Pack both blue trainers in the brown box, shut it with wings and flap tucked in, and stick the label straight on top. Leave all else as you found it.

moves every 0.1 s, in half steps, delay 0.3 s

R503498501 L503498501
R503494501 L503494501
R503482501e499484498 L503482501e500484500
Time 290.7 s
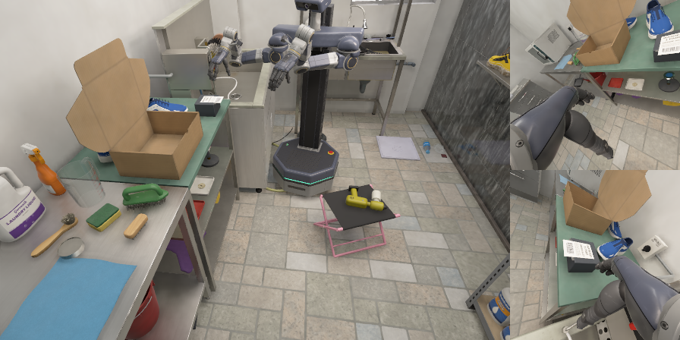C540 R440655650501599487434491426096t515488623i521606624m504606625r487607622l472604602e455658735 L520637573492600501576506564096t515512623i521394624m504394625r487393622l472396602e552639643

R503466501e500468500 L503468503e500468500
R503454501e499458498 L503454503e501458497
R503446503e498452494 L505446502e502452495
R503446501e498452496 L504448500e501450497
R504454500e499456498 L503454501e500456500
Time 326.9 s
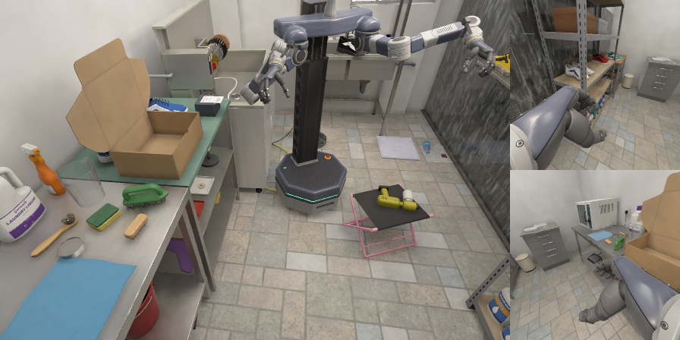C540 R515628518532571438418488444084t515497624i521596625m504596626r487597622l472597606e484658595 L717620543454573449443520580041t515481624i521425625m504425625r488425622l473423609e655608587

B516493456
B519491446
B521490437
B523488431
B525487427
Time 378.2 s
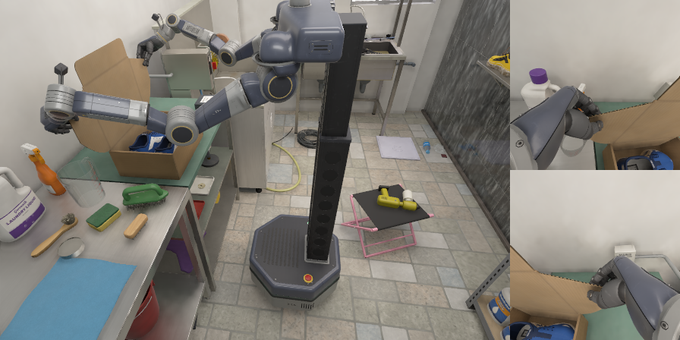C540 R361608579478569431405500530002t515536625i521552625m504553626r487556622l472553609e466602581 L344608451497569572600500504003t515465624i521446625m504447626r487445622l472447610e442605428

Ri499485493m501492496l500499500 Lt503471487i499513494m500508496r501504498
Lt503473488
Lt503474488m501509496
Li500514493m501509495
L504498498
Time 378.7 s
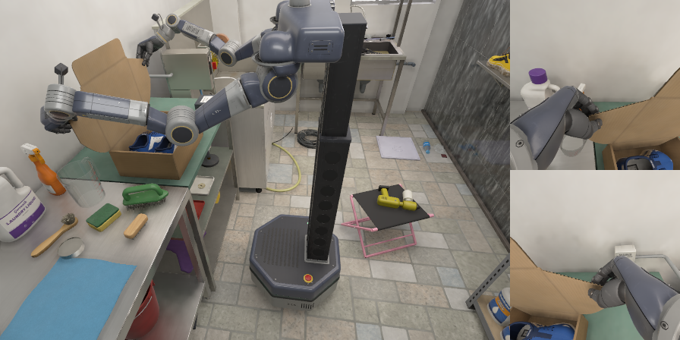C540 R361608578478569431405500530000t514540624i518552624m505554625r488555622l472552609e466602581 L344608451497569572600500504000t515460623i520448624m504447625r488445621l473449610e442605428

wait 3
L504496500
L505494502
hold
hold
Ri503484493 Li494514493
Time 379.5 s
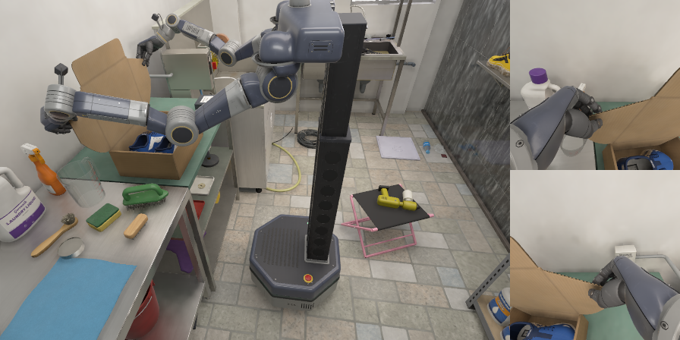C540 R361608578478569431405500530000t514540624i517552624m505554625r488555621l472551609e466602581 L344608451497569572600500504000t516460624i526449624m503447625r488446621l473449610e442605428

hold
R509500501500504500500 L511496500500496500500
R520500496500510500500e517526508 L522496499500490500500
R535500491499520498500 L535498500500482500500
R549500483499528498500 L550498505500472500500
R556500474500532500500 L561498511500468500500
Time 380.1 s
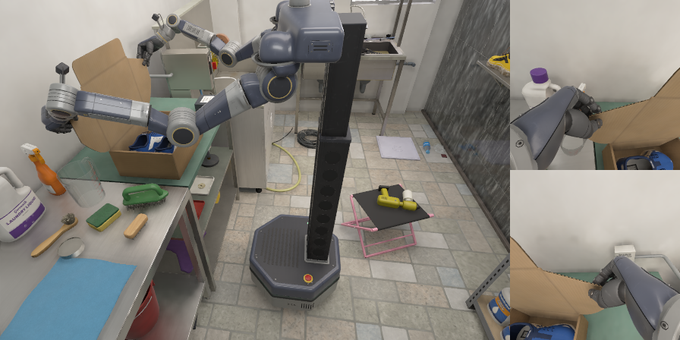C540 R361608578477569432405500532000t514540624i517552624m505553625r488555622l472551609e466603581 L345608451495569572600500506000t515460623i524449624m503447625r488446621l473449610e442606429

R557500465500534500500 L564498518499466498500t504474488i495515493r501506497
R552500458497532499500i503483492 L561500526501468497500
R547502452497530499500 L560502533502470499500i495516492
R544504446500530500500 L556502539500470500500i495517491r500502499
R541504443500530500500 L553502543499470498500
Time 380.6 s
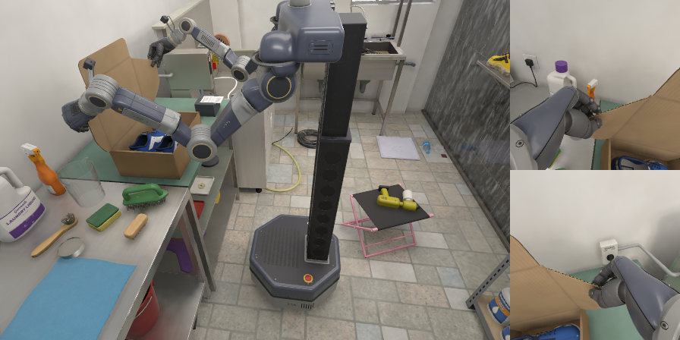C540 R374608574458570442418499558000t513540623i517552625m505553625r488554621l472551609e478621581 L358608453475570567594500534000t515460623i525449624m503447625r488446621l473449610e452624433

R537506443499530498500 L549506544499470498500t505474487i498516492r500499501
R531508441499530498500 L546508548500470500500i501514493m501506497
R528510438499530498500i502481491m499495498 L544508551500470500500
R524512435501530497500 L539508555499470498500t502473487i497519491m501504498
R524516440499524498500t502527487i501482492 L539514551499474498500
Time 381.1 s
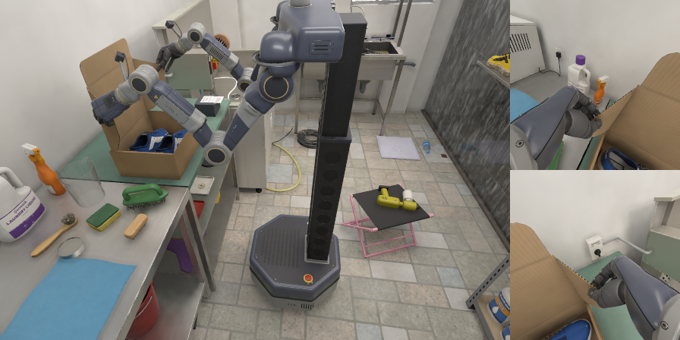C540 R384609562442569457440500580000t515540624i517553625m505552624r488551620l472551609e483632573 L371609461456569557579500561000t516461624i522447625m504450623r488449620l473449610e463635442

R527522447498516501500t498527487i499485494m500498499 L543522538500482500500t502474488i499519492
R534528457499508503500i497486495m501500500e523522483 L544530522503490501500
R540534467499500503500t493528486i494488495 L546538511t501476489i502517493
R543542477496494502500t494526487i496485494m501498499 L545544503504504500500
R539548483496494502500t495524488i497482492m500495497 L540548502503504501500t499476489i499519492
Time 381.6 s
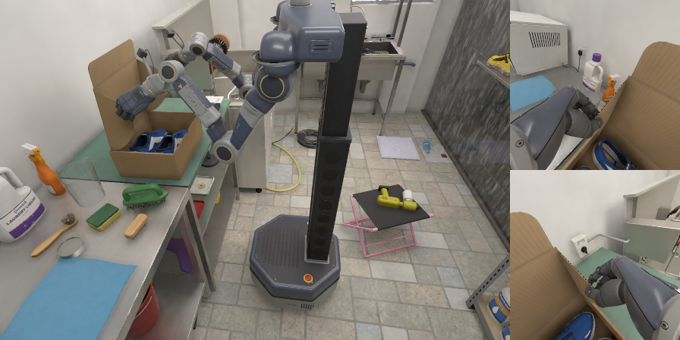C540 R391613551432568473463500593000t522540624i525556626m504550623r488551620l472551609e483636563 L381613472441568544561501579000t518460623i519444625m504447624r488448620l473449610e471640449

R536552487498494501500t496523489i497477490 L536550504503504501500t497476489i497520491m500505498
R534554488498494501500i497481492 L534552503503506501500i498523489
R530556489498494501500 L530554500503504501500t497476489i502520491
R527558486498494501500t496525488i496483493m501497499 L527556497504504500500i499519492
R524562490i496480492 L524558496
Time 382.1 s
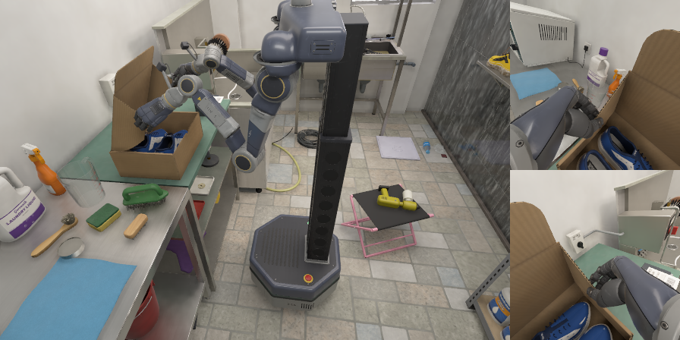C540 R402624548429565473464499593000t518541624i525558626m504552624r488551620l472551609e498645559 L392624471439565545560501580000t519460623i519444625m504448624r488448620l473449610e486648446

R521562493498496501500i497482493m501496498 L520560496503504501500i501520491
R518558497498496501500i498477490m500495497 L517556495
R516554497498496501500i501476488m500493497 L515552496503502501500
R510542498i499477489 L511538500t497476489i500518492
R506524498 L505520502502504499500
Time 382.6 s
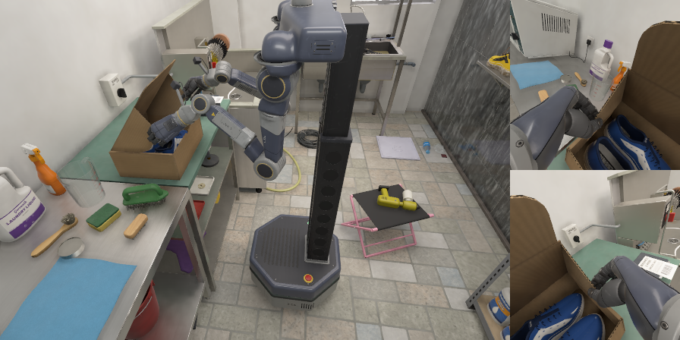C540 R410638547427562472464499593000t516541624i519557626m504554625r488551620l472551609e518652551 L399638469437562547560501580000t517460624i518445625m504448625r488448620l473449610e504652440

Ri498482492m501496498 Lt496475488i500520490
hold
Rt497526488i498479491
Rt498513495i503489496m500497499 L500502504
Rt500499500i503499500m500499500
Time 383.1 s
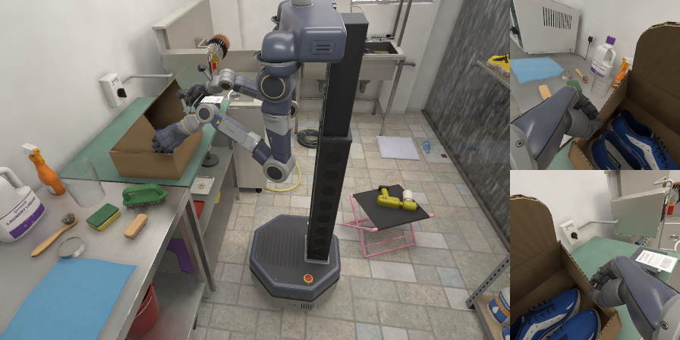C540 R412644547426561471464499593000t516540624i519556625m504553625r488551620l472551609e527652545 L401644468437561547560501580000t517460624i518445625m504448625r488448620l473449610e512652438

R498502496t499498500i500501500m499501500r500502500l500502500 Lt496476489
Rt499497500i500503500m500503500r500503500l500503500 Li500519492
Rt499497500i500504500m500505500r500505500l500505500
Rt499494500i500506499m500508500r500508501l500508500
Rt499495500i501505499r500508501l500510500 Lt493476488i498519491
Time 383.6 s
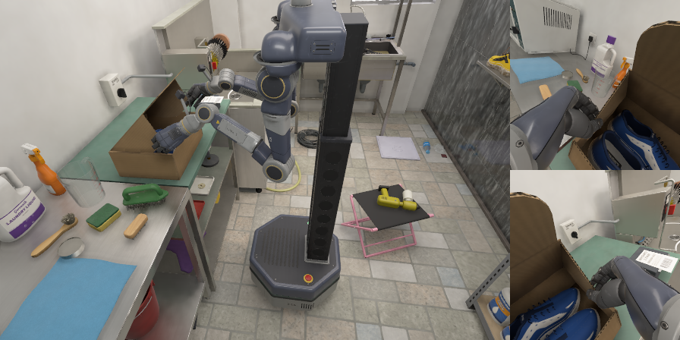C540 R411644547427562471463500593002t517538624i520557626m504553625r488552620l473552609e527652545 L401644468437561547560501580000t517460624i520445625m504448625r488448620l473449610e512652438

Ri501504499l499508500
Ri501502500m500502501r499503501l500505500
Rt499499500
R511492504t499492500i500506500m501508500r499508501l500508500 Lt491475488i496519491m501503499
R524480509i500505500
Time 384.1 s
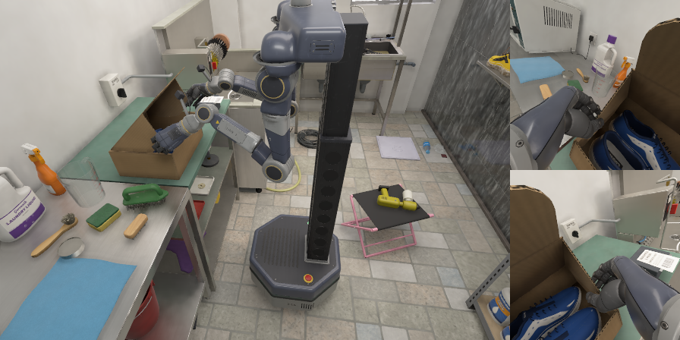C540 R411644547427562470462500593016t516532624i521564625m503561625r488561621l472563609e527652545 L401644468437562547560500580000t519461624i524445625m504450624r488448620l473449610e512652438

R539468516i500503500m500506500r500506500 Lt491475488i497521489
R550460520 Lt494476489i502520491m500506497
R551442517504494500500t500492500i500507500m500508500r500508500l500508500
R543422510510486498500t500484500i500516500m500515500r501512500l500515500
R529408503516482497500t500482500i500518500m500516500r500518500l500518499
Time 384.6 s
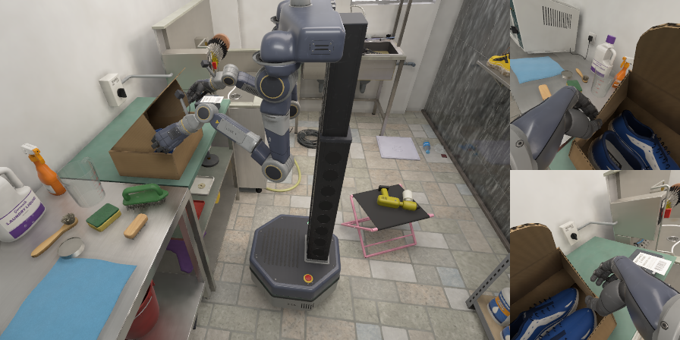C540 R417639549427562470462500593030t515524624i521569625m504569625r487569622l472572609e529652544 L400644468437562547560500580000t515461624i518445625m505447625r488448620l473449610e512652438

R515404496522476495500m500513500
R505408487524472494500e386480586
R498412481524472496500
R494418476524474496500
R492424471524474496500 Lt494476489i501521490
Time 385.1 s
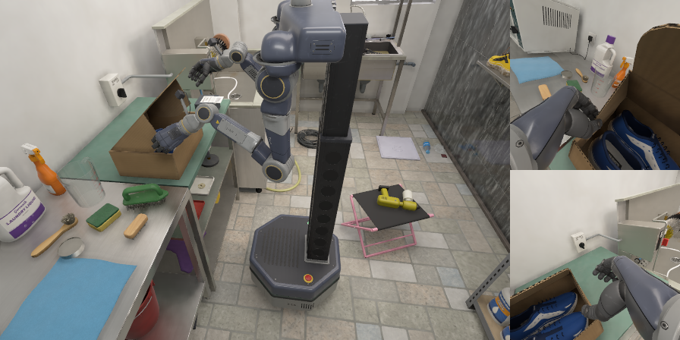C540 R425617550434568468448489585066t515506624i521588625m504587625r487588622l472591608e520652550 L401644468437561547560500580000t515461624i518445625m504448625r488448620l473449610e512652438

R486432467525474498500
R482436462523474499500
R476444458524474501500 Lt493476488i499519491
R470454454526474500500e439442515
R465464448525476502500e449448509
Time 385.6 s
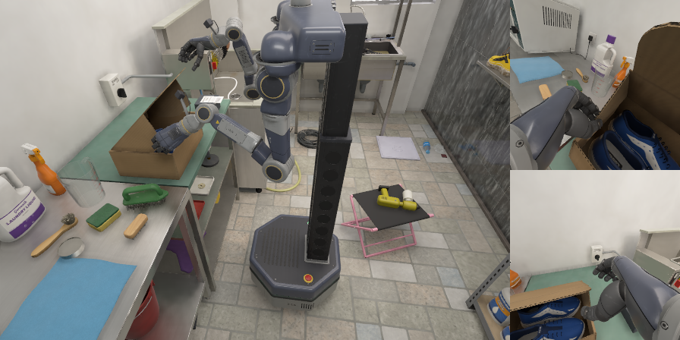C540 R422597543444577470428473564068t515505624i521588625m504589625r487589622l472591608e489638568 L401644468437562547560500580000t516461624i521445625m504448625r488448620l473449610e512652438

R460472443526476504500e460458498
R455484436526476504500e467468488
R450494430526476504500e471474484
R448508424525478507500e479484481
R450522424523480508500e487494480
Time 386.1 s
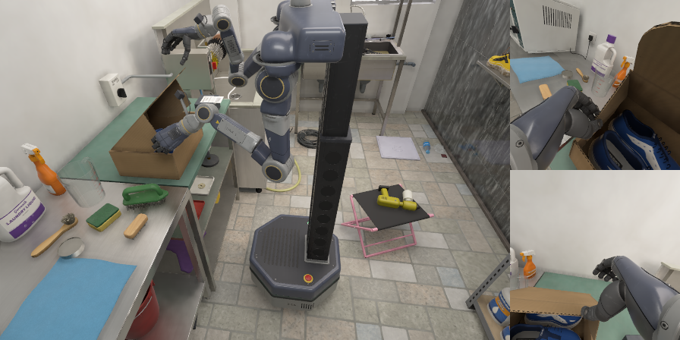C540 R412587529450583477416459537068t515505624i521588625m504589625r487589622l472591608e472623571 L401644468437562547560500580000t516461624i521445625m504448625r488448620l473449610e512652438

R460532437516484506500
R475534456509490505500 Li499520490m501504498
R491528478503496503500
R499514492501498502500 Lt492476489i499521490
hold
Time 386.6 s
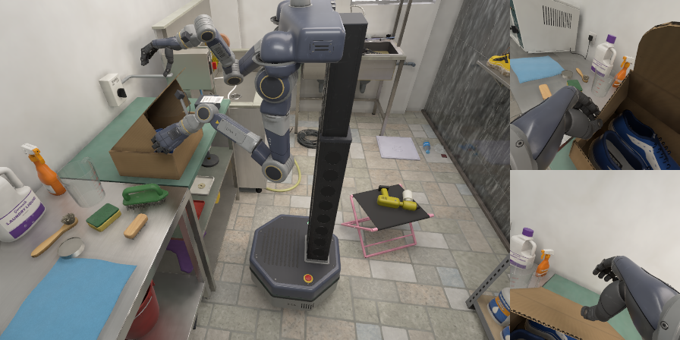C540 R399592510449585485414451513068t515505624i521588625m504589625r487589622l472591608e467618565 L401644468437562547560500580000t516461624i521446625m504449625r488448620l473449610e512652438

hold
Li499520491m500504498
hold
R503498503
R502498506
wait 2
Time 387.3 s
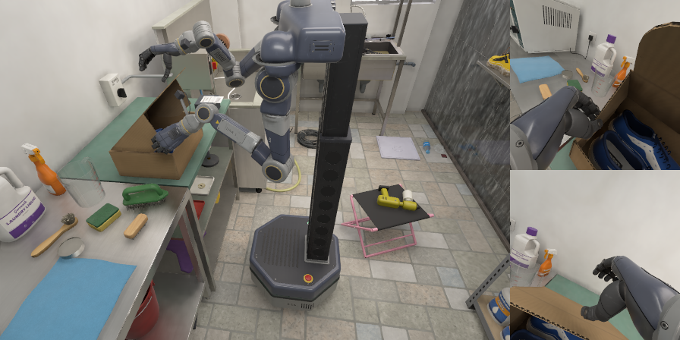C540 R398595508449585485414450511068t515505624i521588625m504589625r487589622l472591608e468621564 L401644468437562547560500580000t516461624i522445625m505448625r488448620l473449610e512652438

hold
R514512503
R525526502499502498500
R531536502499502492500
R528544499498502486500
R521550498499500483500t500498500e516516502
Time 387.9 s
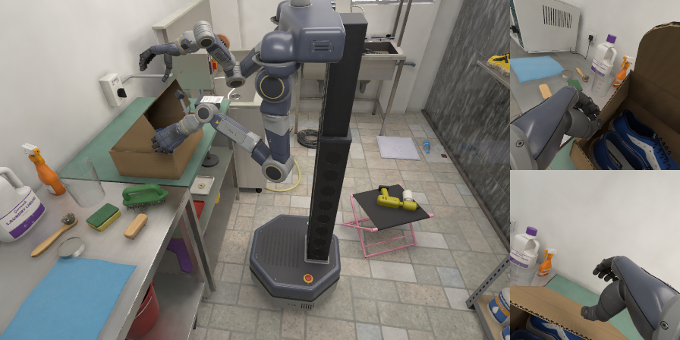C540 R399596509449585485414450511068t515505624i521588625m504589625r487589622l472591608e469622565 L401644468437562547560500580000t516462624i522446625m505448625r488448620l473449610e512652438

R513556499498500481500t499495500e517516504
R502560499498500481500t499491500 Lt493475488i498520490m500502499
R493564499498500481500t499488500
R483562501497500484500t499488500 Li498521489
R477558501497500484500t499495500i500496500m500496500r500496500l500496501
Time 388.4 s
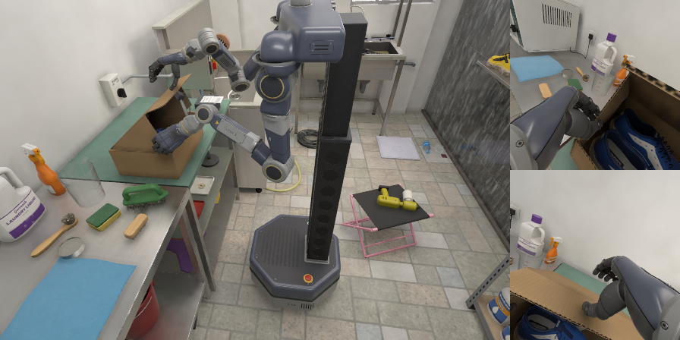C540 R405607509459590484409461513061t516513624i521588625m504589625r487589622l472591608e473627565 L401645469438562547560500580000t515462624i522446625m505449625r488448620l473449610e512652438

R477546503t500505500m500499500
R480532504502500504500t500519500i499493500m500498500
R486520504503500516500t500518500m500499500r500496500l500496500
R491512504505500526500t499511500i500499500m500499500
R491510504504500531500
